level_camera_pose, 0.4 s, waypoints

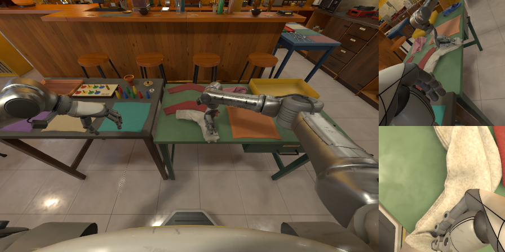R 126 582 444, 17 62 -77, -13 79 60, 0, tips 17 43 135, 27 54 136, 6 53 136, -11 52 131. L -341 414 328, 0 100 0, -87 0 -50, 69, tips 12 -8 134, 25 -94 135, 7 -93 135, -11 -94 131. Base. Head 0 50. Camera 1414, 0 77 64, 100 0 0
R532646361517562423487579560000t500500500i500500500m500500500r500500500 L415604332500600500413500450069t500500500i500500500m500500500r500500500 B500500500 E500500

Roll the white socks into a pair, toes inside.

R531646361515569429485572567000t501507498i498498499m500500499r500503500
